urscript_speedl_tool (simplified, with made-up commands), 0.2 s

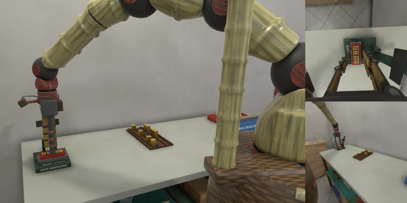R -356 403 869, 1 100 0, -45 0 89, 48. Camera 1281, 1 25 97, 100 -3 0

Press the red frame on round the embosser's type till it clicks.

speedl(in_tool([-0.010, -0.022, -0.155, 0.02, 0.02, 0.00]), a=5)
rq_move(86)
